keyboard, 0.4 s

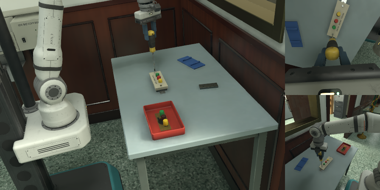R -17 443 1250, 1 100 1, -83 1 -56, 31. Base. Camera 1414, -6 51 86, 99 12 0

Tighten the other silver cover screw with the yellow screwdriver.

> f7 q8 x9
